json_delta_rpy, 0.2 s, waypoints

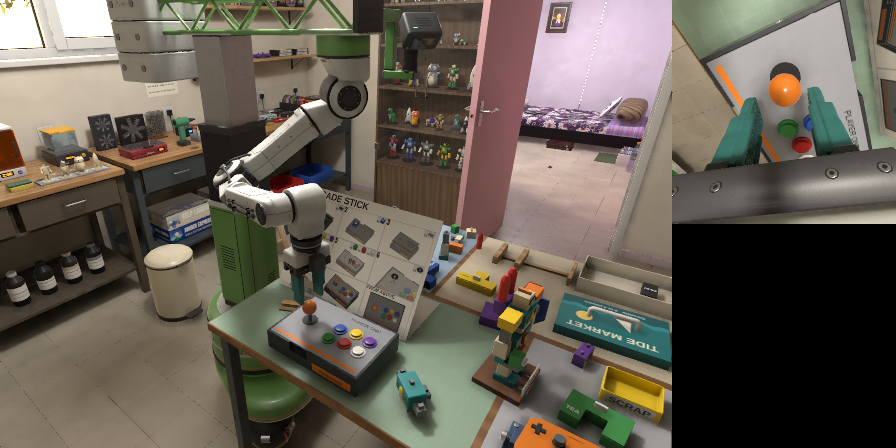R 446 -369 130, 0 -1 -100, 33 95 -1, 44. Base. Camera 903 -1016 686, -46 78 -43, 86 50 -1

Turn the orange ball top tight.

{"arm": {"position": {"x": -0.1, "y": 0.4, "z": 44.0}, "rotation": {"roll": 0.3, "pitch": 0.1, "yaw": 0.1}, "grip": 0.86}}
